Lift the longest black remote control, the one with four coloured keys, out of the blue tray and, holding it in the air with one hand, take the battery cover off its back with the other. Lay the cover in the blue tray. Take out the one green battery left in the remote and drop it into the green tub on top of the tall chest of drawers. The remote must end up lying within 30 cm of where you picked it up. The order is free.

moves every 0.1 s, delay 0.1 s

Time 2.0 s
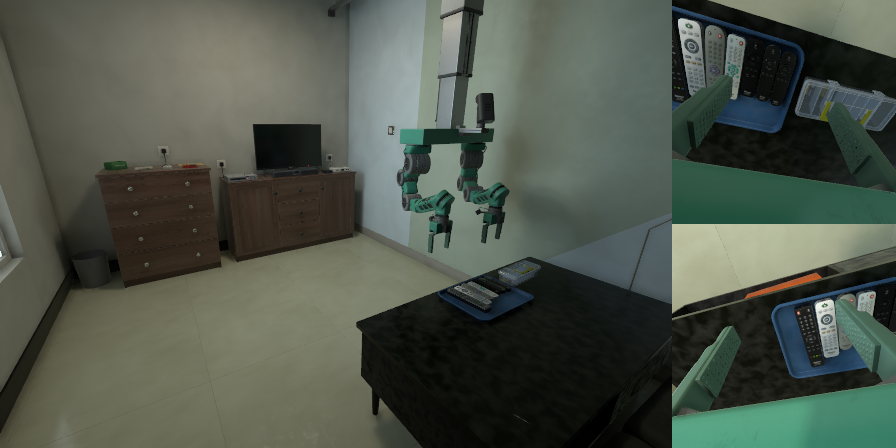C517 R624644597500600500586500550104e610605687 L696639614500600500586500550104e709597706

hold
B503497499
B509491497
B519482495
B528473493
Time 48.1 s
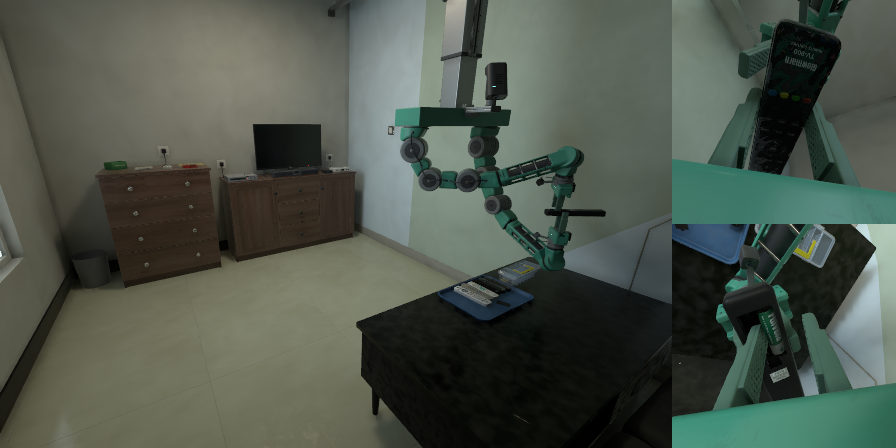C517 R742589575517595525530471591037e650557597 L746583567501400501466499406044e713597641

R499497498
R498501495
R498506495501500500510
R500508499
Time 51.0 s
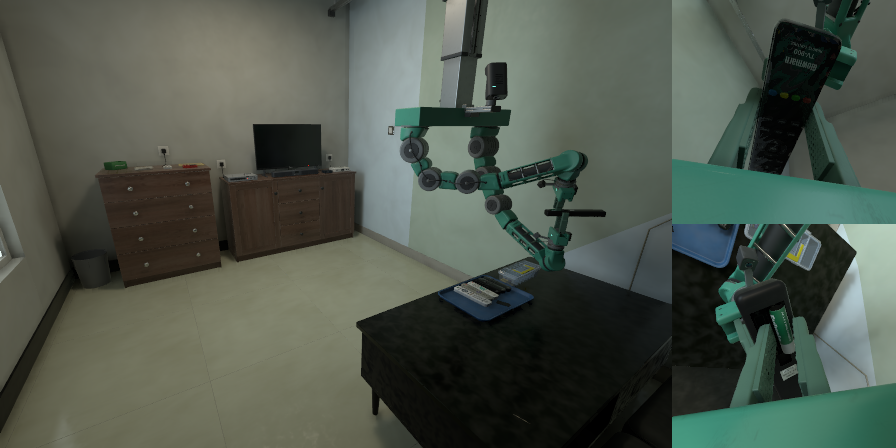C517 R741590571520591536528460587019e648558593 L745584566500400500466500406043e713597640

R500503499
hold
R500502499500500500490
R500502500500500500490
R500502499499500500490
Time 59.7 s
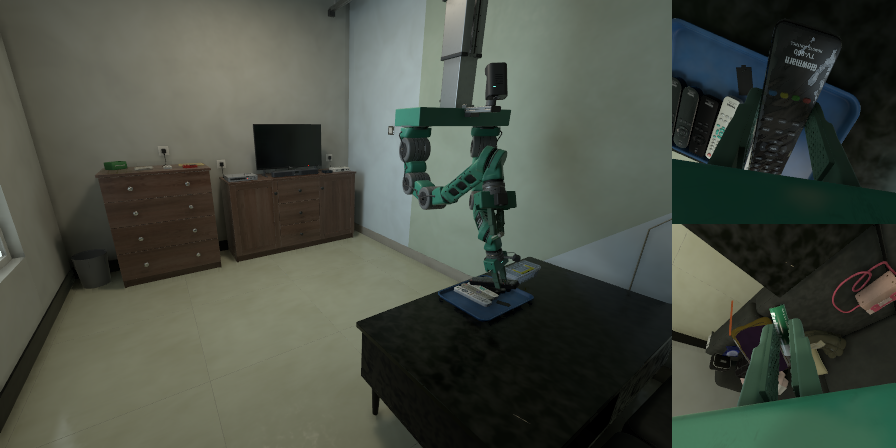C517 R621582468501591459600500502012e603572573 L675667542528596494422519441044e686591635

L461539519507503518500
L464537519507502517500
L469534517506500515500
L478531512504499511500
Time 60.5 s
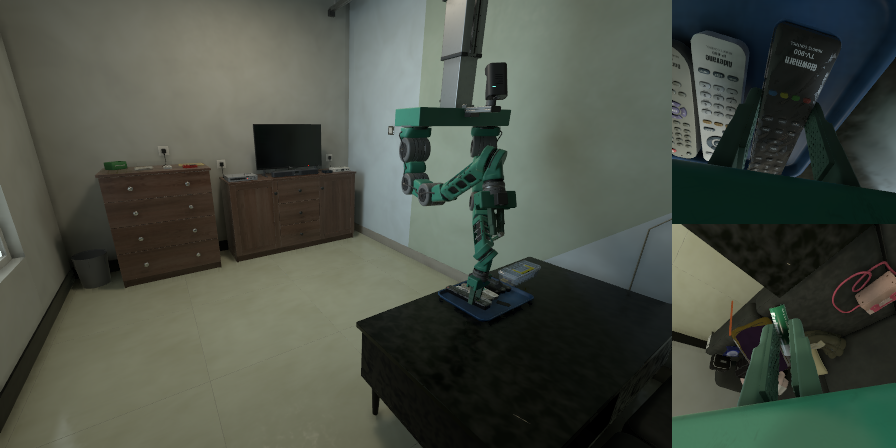C517 R621582468501591459600500502012e603569575 L655694553496600507417500444044e684591631

L500510499
L500506500
L500504500
hold
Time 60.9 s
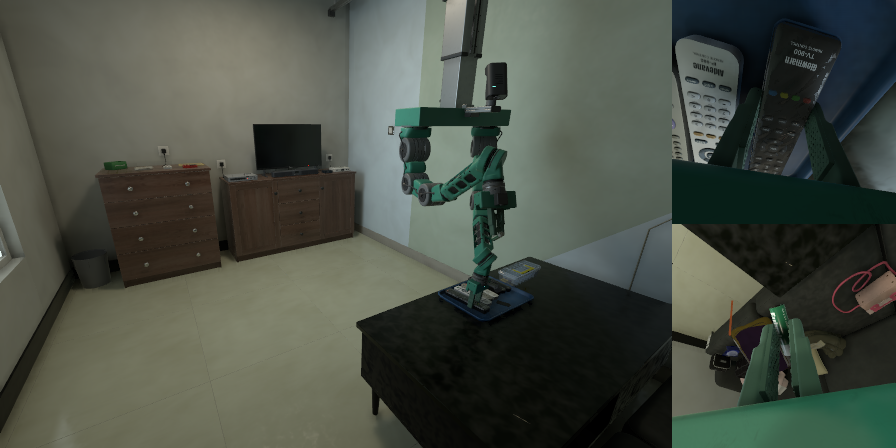C517 R621582468501591459600500502012e603569575 L655698553496600507417500444044e683589628

hold
hold
L500500500500500500510
L500500500500500500508
hold
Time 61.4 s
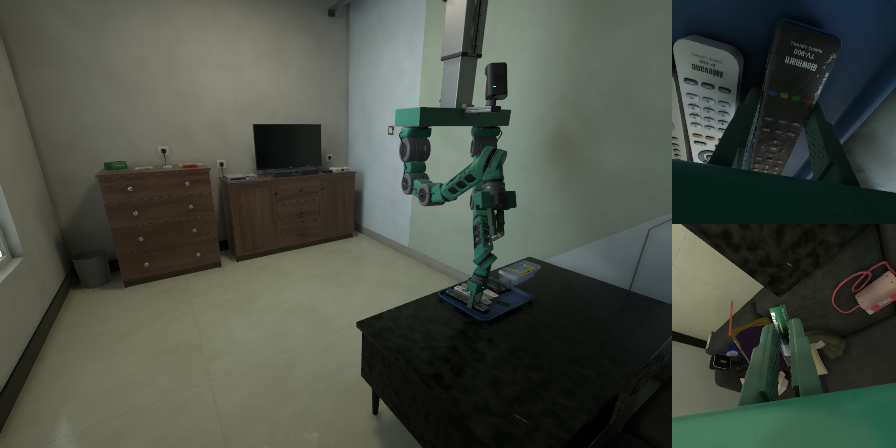C517 R621582468501591459600500502012e603569575 L655698553496600506417500444044e683589628

hold
hold
hold
L500498500
L500495500
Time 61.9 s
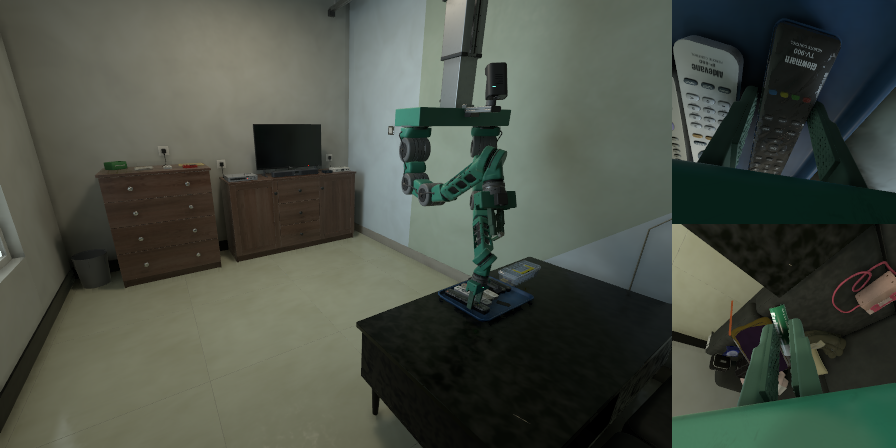C517 R621582468501591459600500502012e603569575 L655698553496600507417500444052e683589628

L500489500
L501483501
L501475500
L503467501
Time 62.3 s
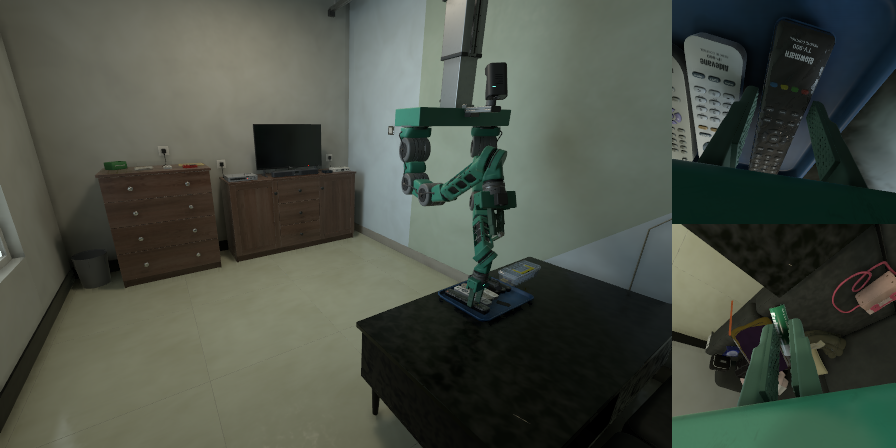C517 R621582467501591459600500502012e603569575 L655694553496600506417500444052e684591631

L508463503
L515464508
L524467513
L533472517
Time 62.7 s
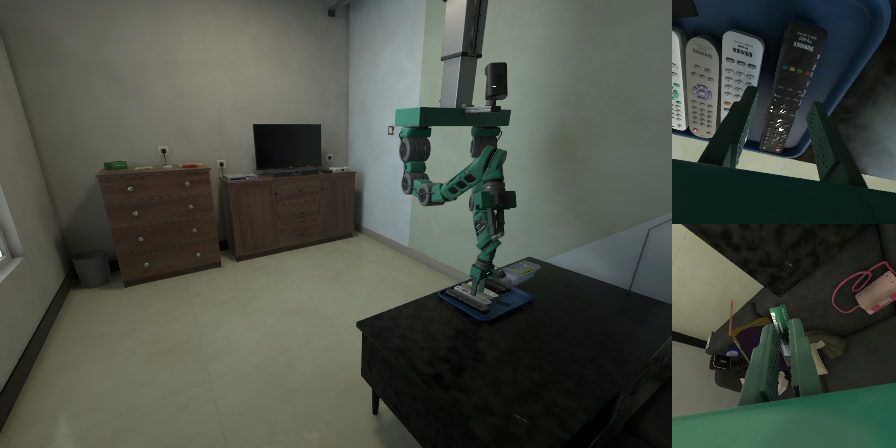C517 R621582467501591459600500502012e603569575 L658679554496600506417500444052e688594639

L540477519
L543479521
L543480521
L543480521
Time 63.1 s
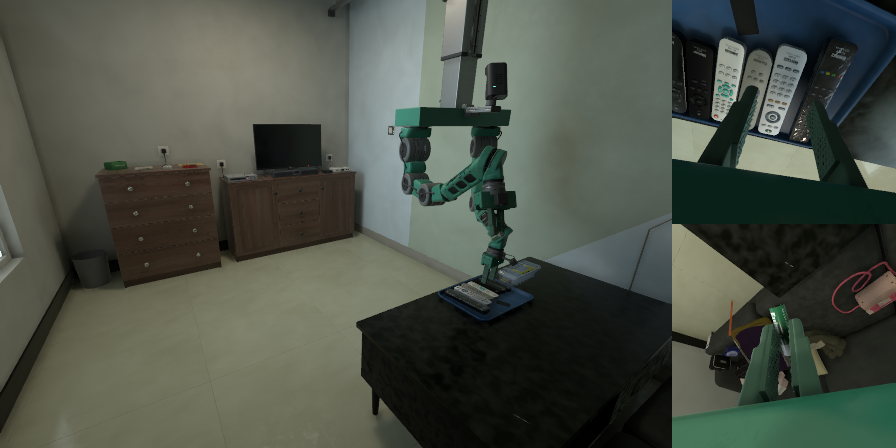C517 R621582468501591459600500502012e603569575 L673669562496600506417500444052e694597650

L540481520
L537482518
L528487514
L519491509
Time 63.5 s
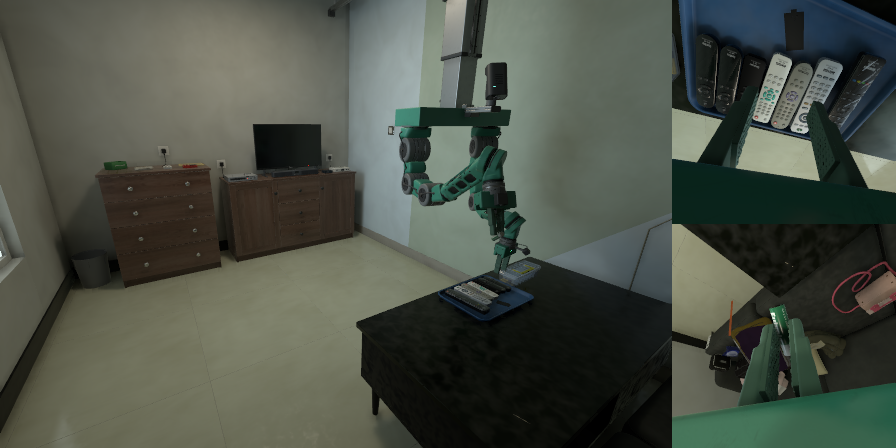C517 R621582468501591459600500502012e603569575 L690660570495600506417500444052e698598660

L511495505
hold
hold
hold
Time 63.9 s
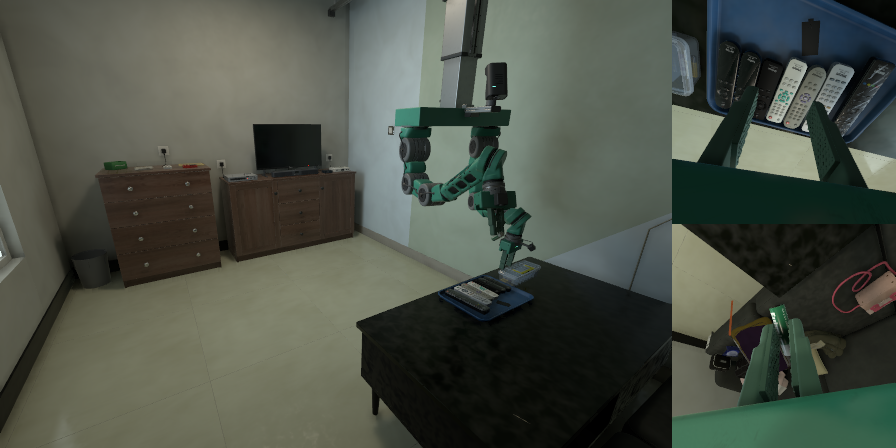C517 R621582467501591459600500502012e603569575 L695658572496600506417500444052e699598663

R500499500 L500499500
R500494500e500494500 L500494500e500496500
R500488500e500487500 L500488500e500489500
R500481500e500481499 L500482500e500483500
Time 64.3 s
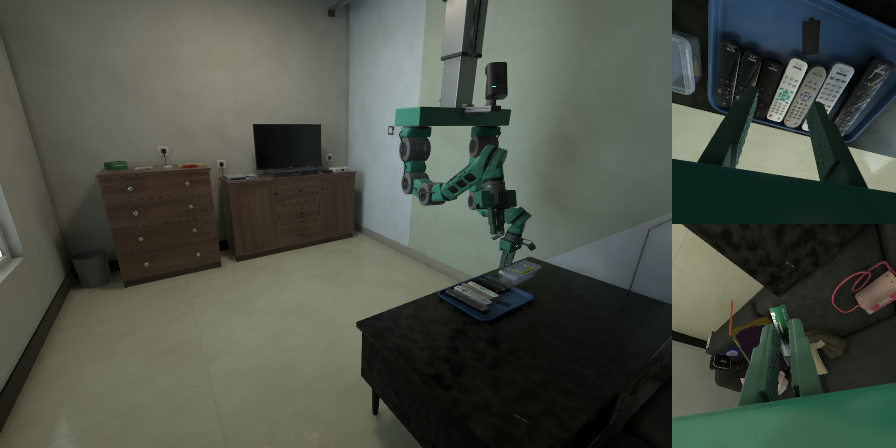C517 R621580468501591459600500502012e603568575 L695656572496600506417500444052e699598663

R500477500e500479498 L500477500e500481500
R500475500e500478498 L500476500e500480500
R500478500e500479499 L500478500e500480500
R500480500e500480499 L500480500e500480500
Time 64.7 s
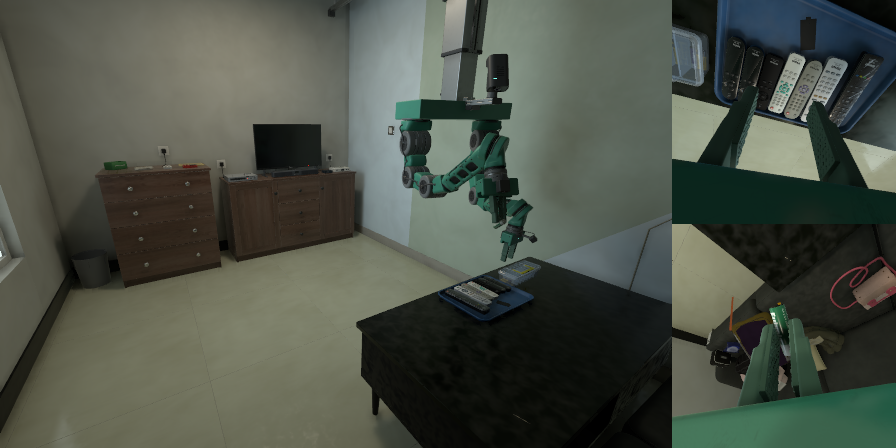C517 R621571468501591459600500502012e603560575 L695647572496600506417500444052e699590663

R500482500e500481500 L500481500e500481500
R500481500e500481500 L500481500e500481500
R500482500e500481500 L500482500e500481500
R500482500e500481500 L500482500e500481500
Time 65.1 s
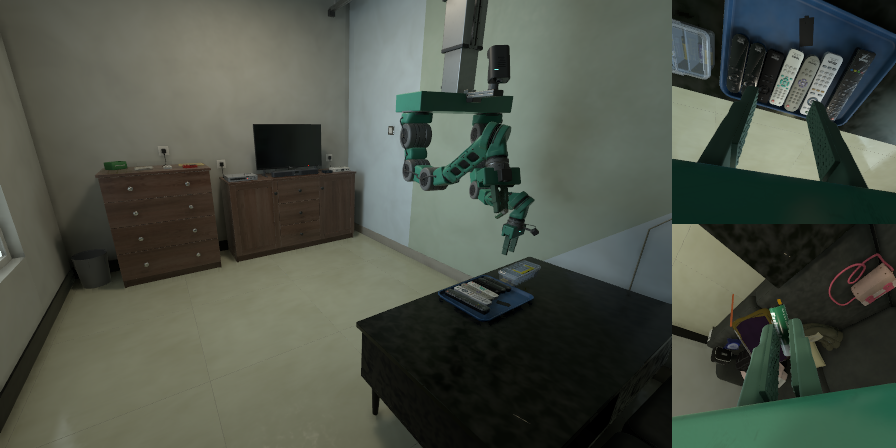C517 R621563468501591459600500502012e603552575 L695639572496600506417500444052e699582663

R500482500e500481500 L500482500e500481500
R500482500e500481500 L500482500e500481500
R500480500e500481499 L500481500e500481500
R500481500e500481499 L500481500e500481500
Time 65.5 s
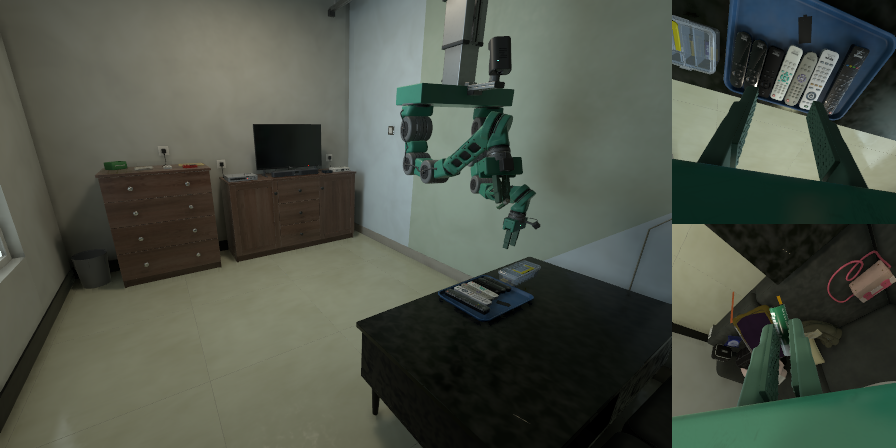C517 R621555467501591459600500502012e603544575 L695631572496600506417500444052e699574663

R500481500e500481500 L500481500e500481500
R500481500e500480500 L500480500e500481500
R500481500e500481500 L500481500e500481500
R500482500e500482500 L500482500e500481500
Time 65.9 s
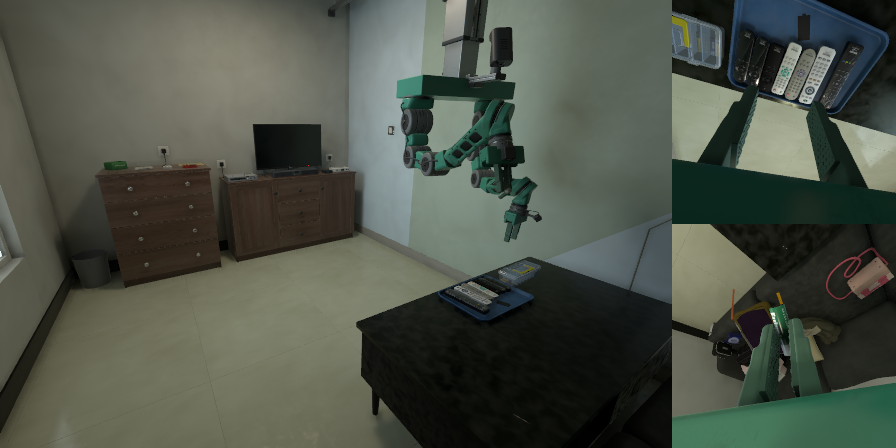C517 R621547468501591459600500502012e603536575 L695623572496600506417500444052e699566663

R500482500e500482500 L500483500e500481500
R500485500e500483501 L500485500e500482500
R500490500e500487501 L500490500e500485500
hold
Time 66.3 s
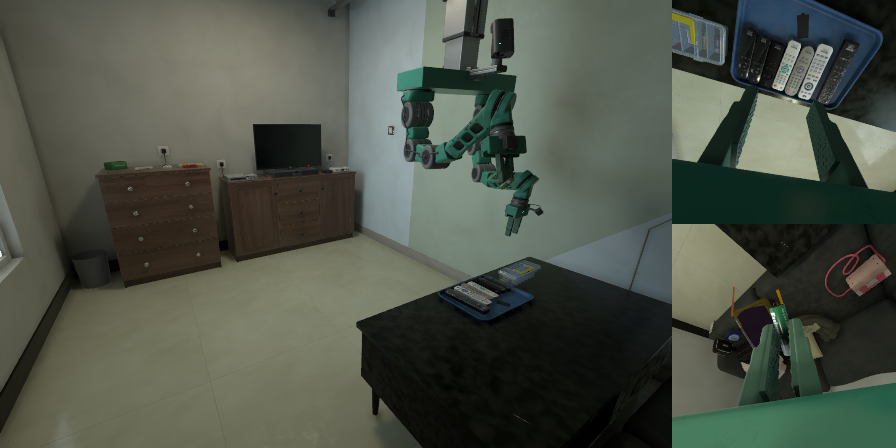C517 R621541467501591459600500502012e603528575 L695616572496600507417500444052e699559663

hold
hold
hold
hold
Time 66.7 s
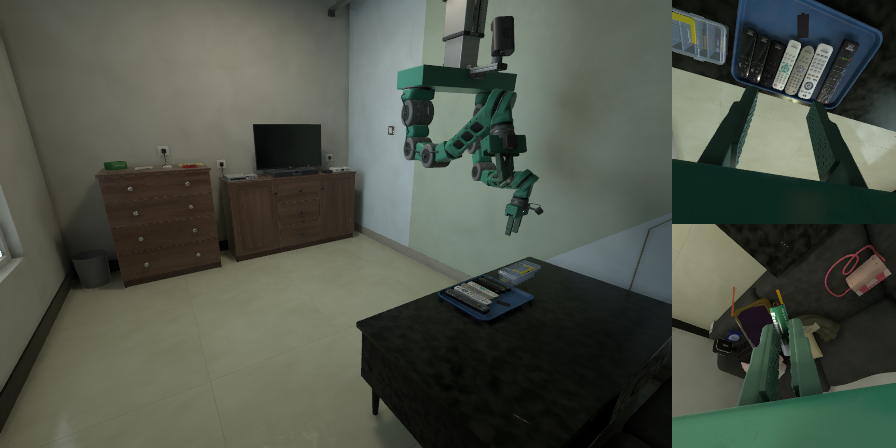C517 R621540468501591459600500502012e603527575 L695616572496600507417500444052e699557663

hold
B499498499
R500500500 B496495497
B493491495
B491486492
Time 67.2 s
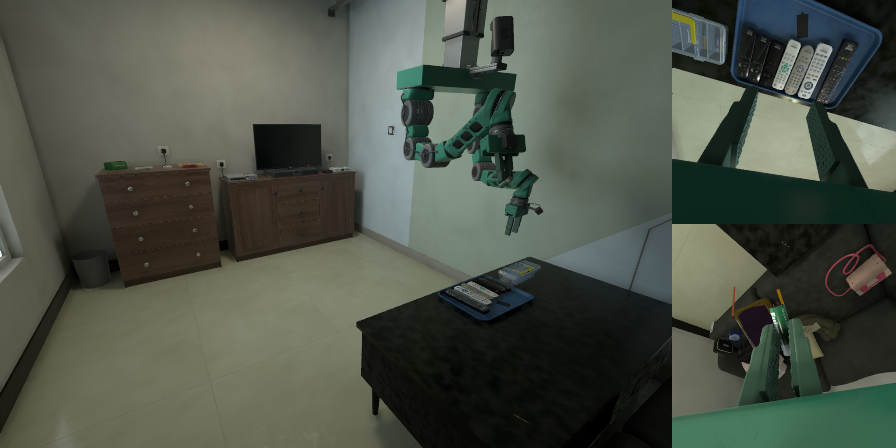C517 R620540468501591459600500502012e601527575 L694616572496600506417500445052e697557663

B488481489
B485477487
B482473485
B479469483
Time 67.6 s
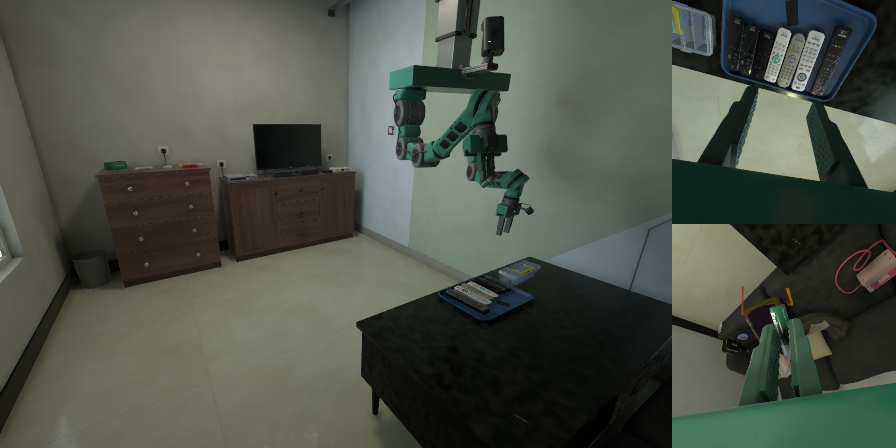C517 R605540470500591459600500499012e590527578 L683616572496600507415500447052e689557662

B476465480
B474462478
B472458476
B470455475
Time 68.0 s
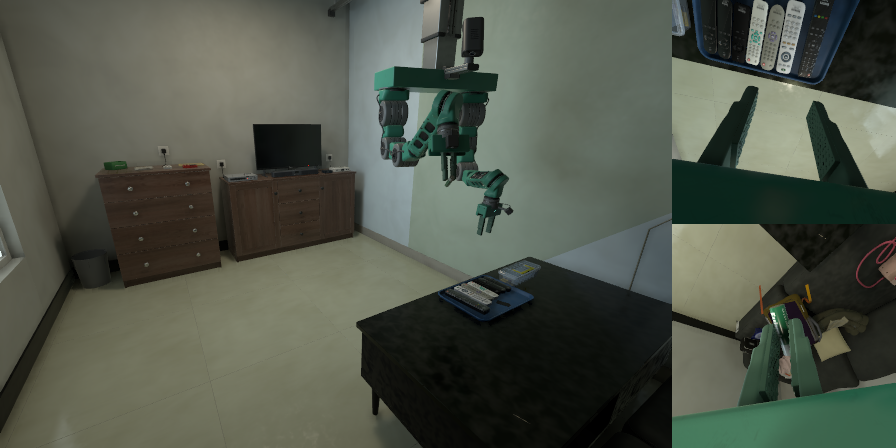C517 R578540475497591459600500493012e569527584 L661616573496600507412500452052e672557663

B467452473
B465450471
B463447469
B462446469
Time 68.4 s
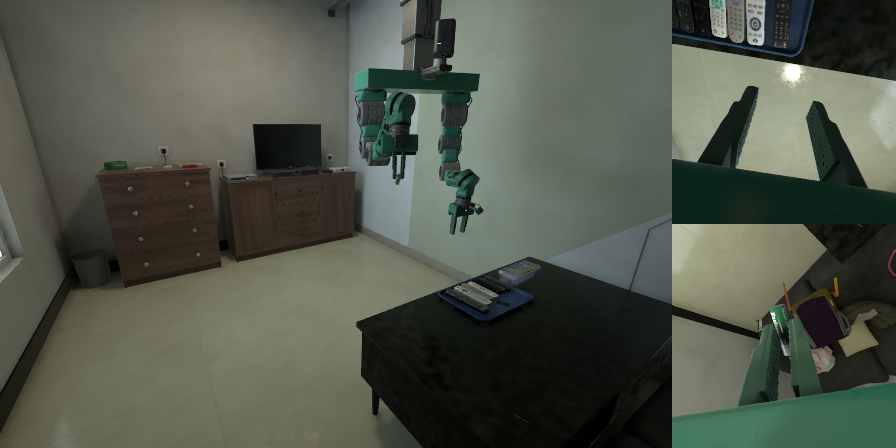C517 R540540486494591459599500485012e540527595 L631616576497600507409500459052e649557665

B461444468
B459441466
B458440465
B458440465
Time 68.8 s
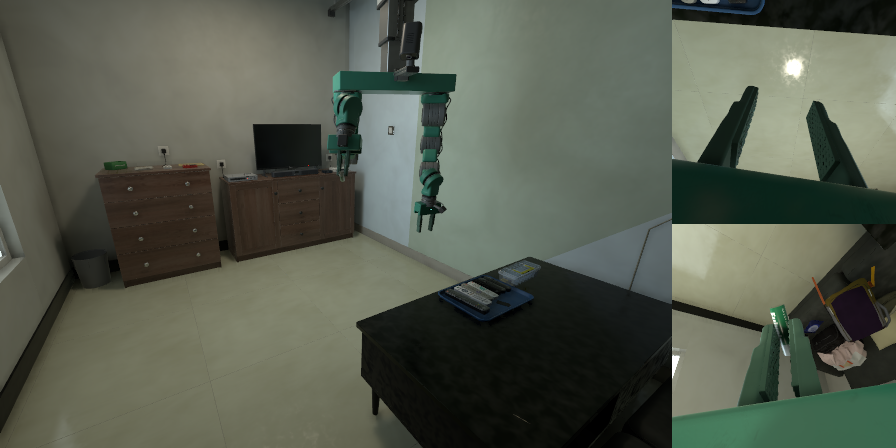C517 R495540502490591460597500476012e506527611 L595616583498600507405500468052e622557670

B458439465
B456437465
B456438465
B456438464
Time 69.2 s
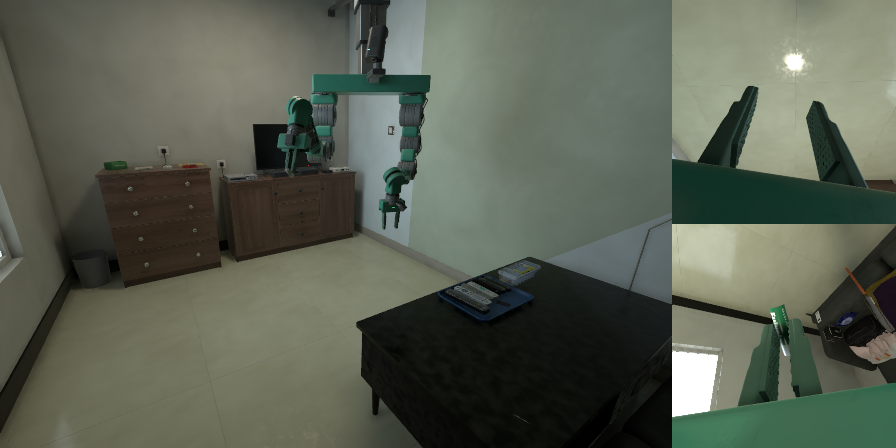C517 R449540525486591461594500466012e471527632 L556616595498600508402500479052e592557678

B457439464
B458440465
B459440466
B460442467
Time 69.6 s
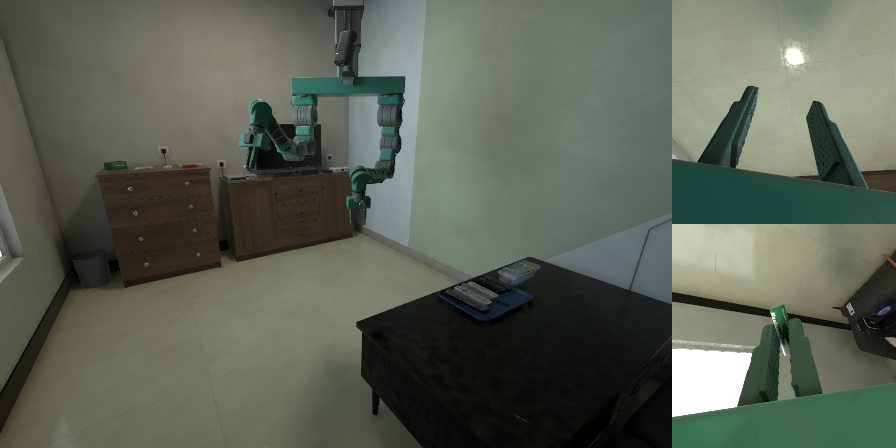C517 R405540552482591463590500456012e439527657 L520616611499600508401500489052e564557690

B460443467
B463446469
B464447470
B466450472
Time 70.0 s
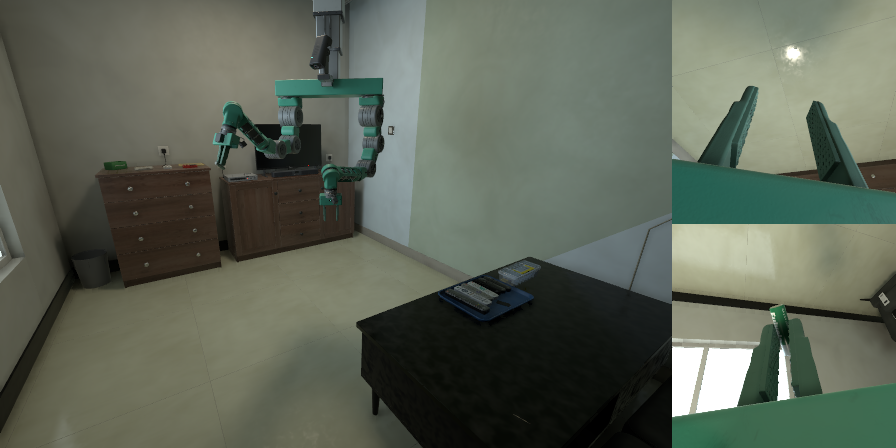C517 R368540582478591465585500447012e411527682 L487616629500600508400500499052e539557703

B468454473
B470456475
B472459477
B474462479
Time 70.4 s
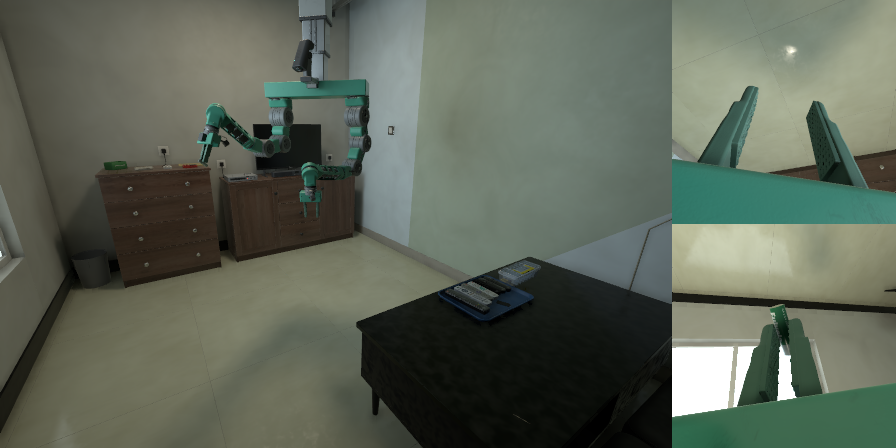C517 R339540609476591467580500441012e390527705 L462616646501600508400500507052e520557715

B478467481
B481471483
B483474485
B485478488
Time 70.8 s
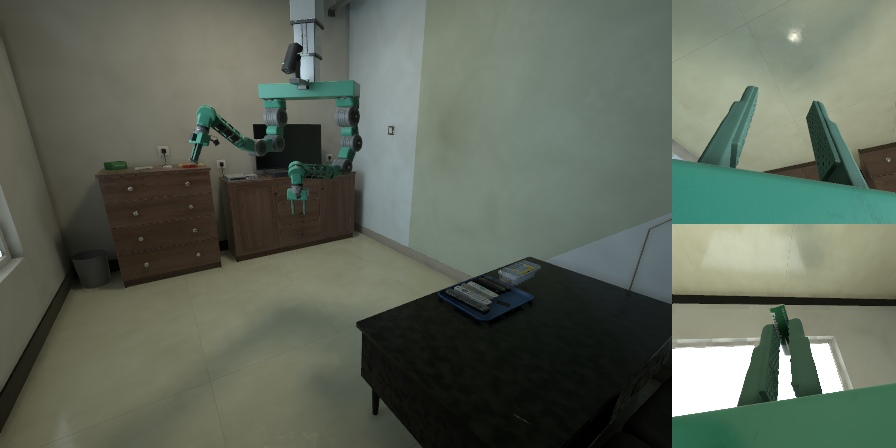C517 R320540630474591468577500436012e376527723 L444616660501600508401500513052e506557726

B488483490
B491487493
B495492495
B498496498
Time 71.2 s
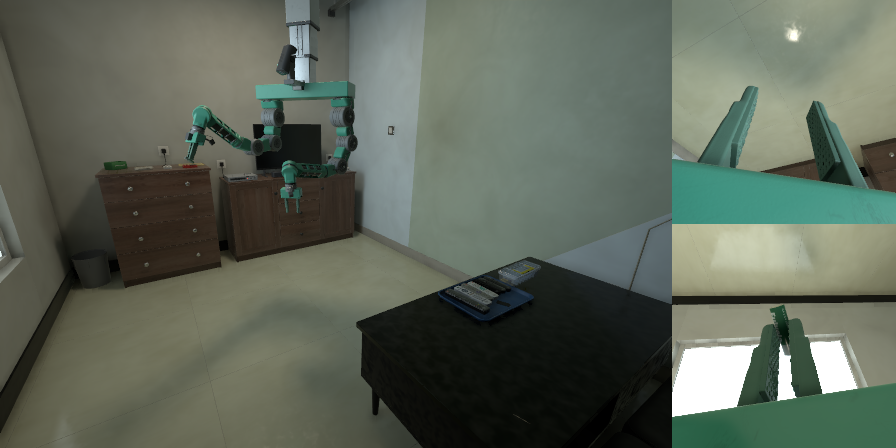C517 R310540641473591469575500434012e369527733 L435616668501600508401500516052e499557731

B500497499
B501494498
B501489495
B502484492
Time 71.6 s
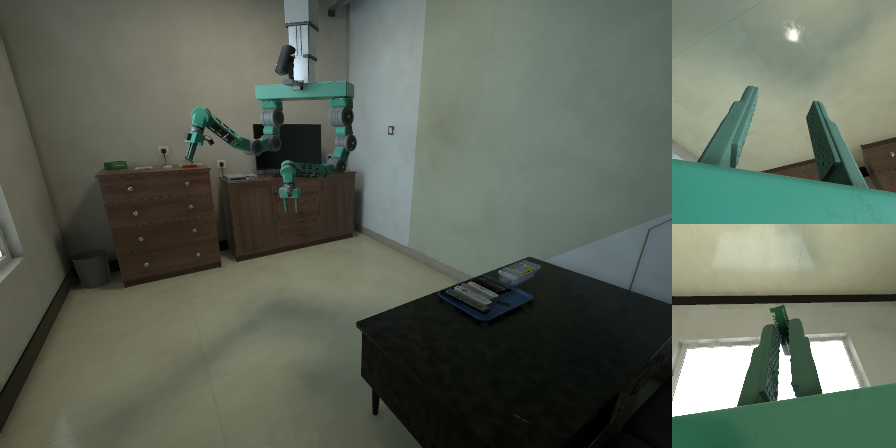C517 R308540643473591469574500433012e368527734 L434616668502600508401500516052e497557732

B503479490
B504473488
B504468486
B505463484
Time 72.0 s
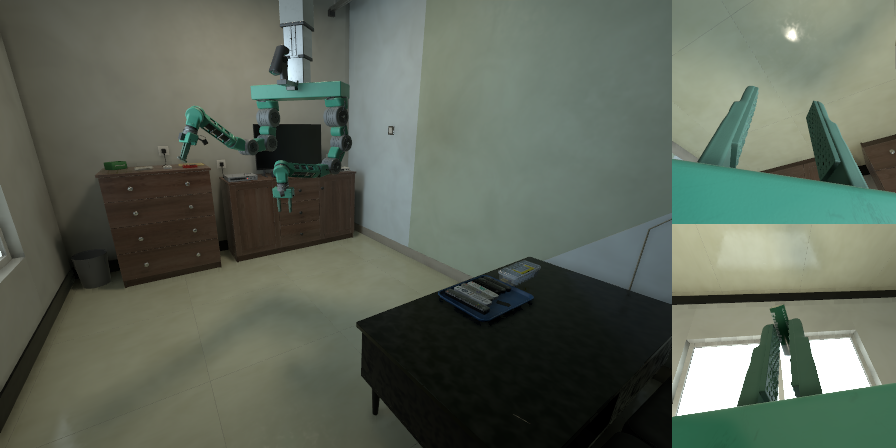C517 R296540649472591470572500431012e358527738 L423616670502600508402500519052e488557732

B506459482
B506455480
B506451479
B507448477
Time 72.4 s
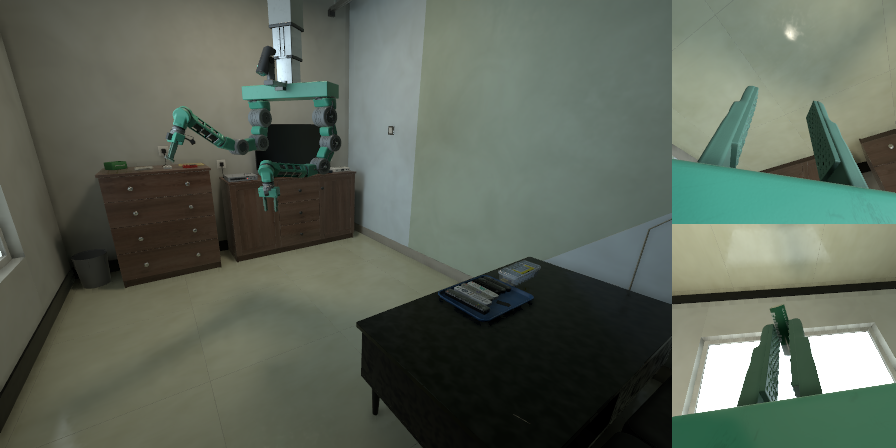C517 R273540660470591472569500427012e340527746 L400616675502600507403500524052e470557734

B508443475
B508439473
B508437472
B508434471
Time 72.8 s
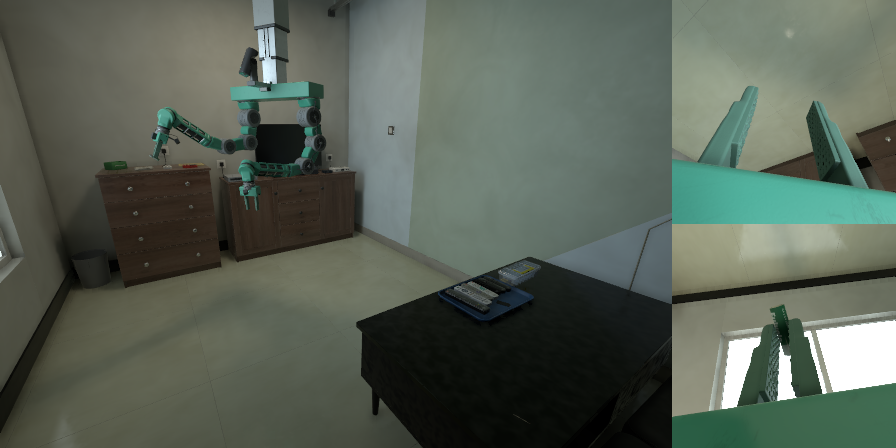C517 R242540678468591474563500423012e316527759 L371616684502600507405500531052e444557737

B508433470
B509429469
B509427468
B509427468
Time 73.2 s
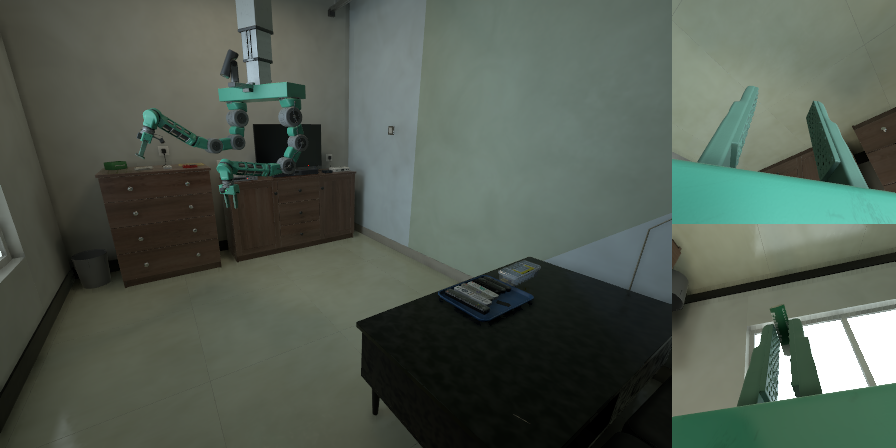C517 R208540703466591477556500417012e288527777 L336616697503600507408500540052e413557744

B509427468
B510425467
B509425467
B509426467
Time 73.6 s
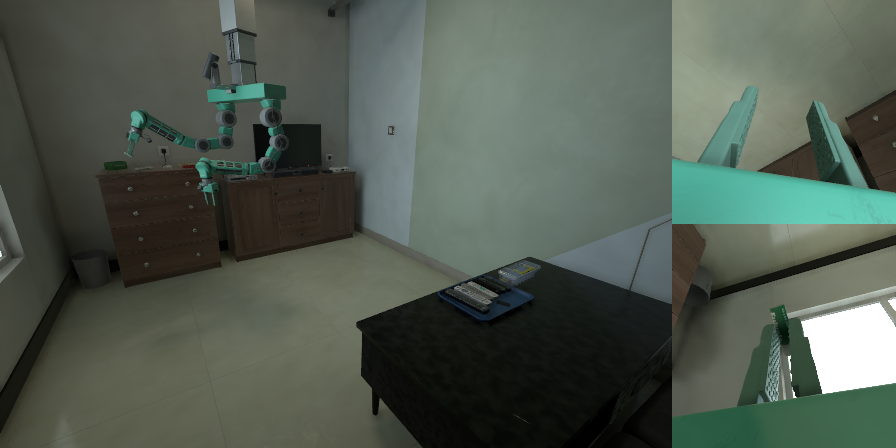C517 R172540734464591480548500412012e259527799 L299616715504600507413500549052e380557754

B509426467
B509426467
B509427468
B509429469
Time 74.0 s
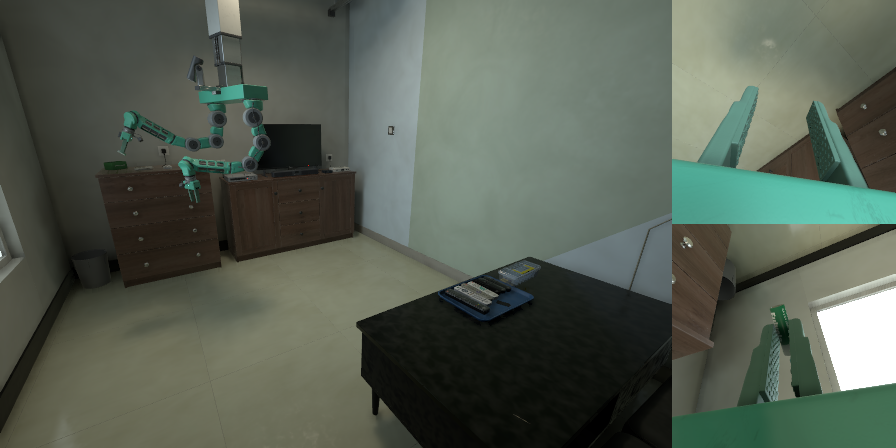C517 R139540768462591484539500408012e232527825 L264616737505600506418500557052e349557767

B509431470
B509433470
B508437472
B507440474
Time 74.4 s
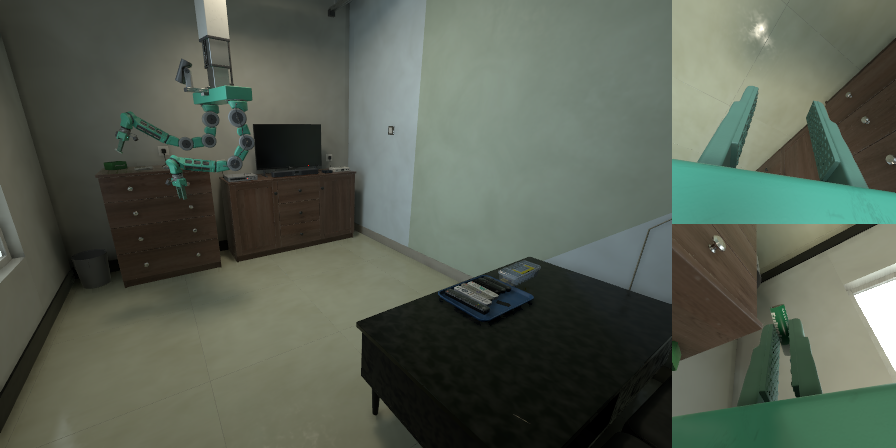C517 R111540803461591488530500405012e210527851 L233616761505600506423500564052e320557783

B507443475
B507447476
B507451478
B507454480
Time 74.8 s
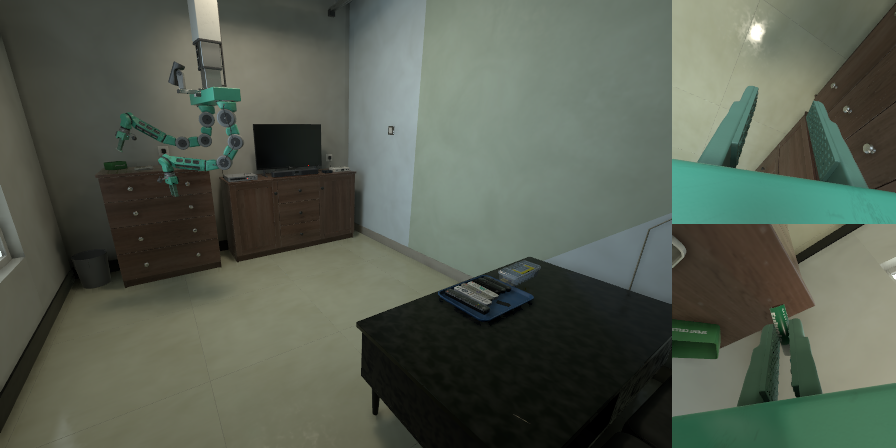C517 R091540834460591491523500403012e193527874 L209616783505600506429500570052e298557798

B506458481
B505463483
B504467486
B504472488
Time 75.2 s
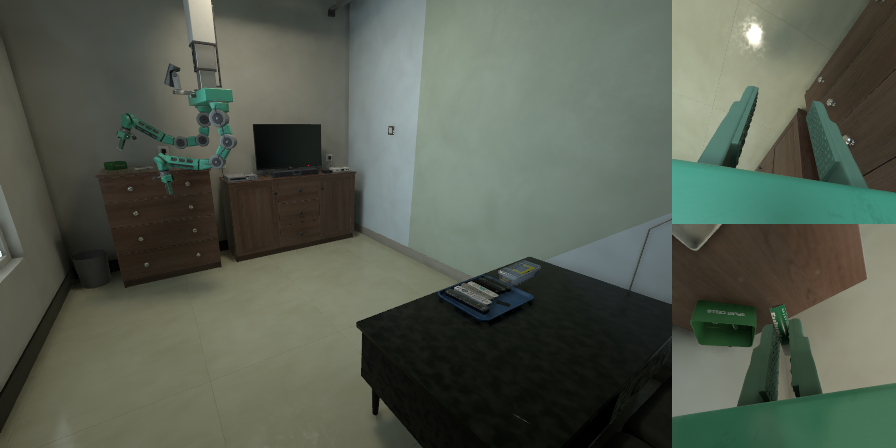C517 R078540857459591493517500401012e182527891 L192616799506600505433500574052e283557809

B503478490
L501500498 B503483492
B502488495
B501493497
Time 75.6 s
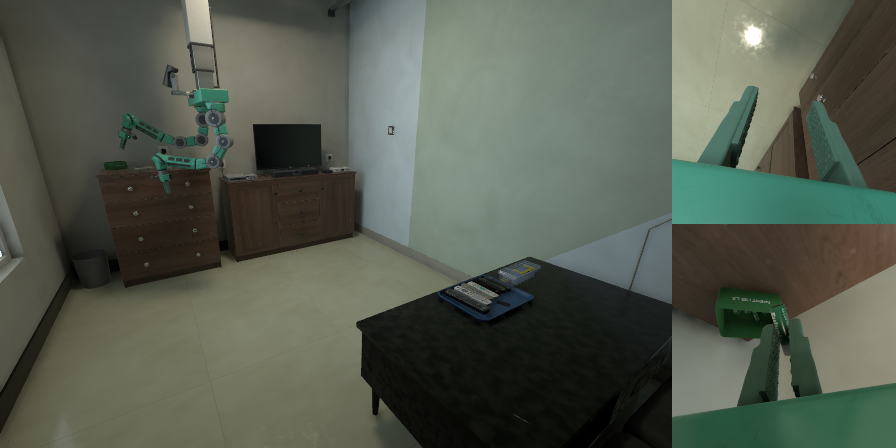C517 R071540870459591494514500401012e176527901 L184616809506600505435500576052e274557816

hold
hold
hold
hold
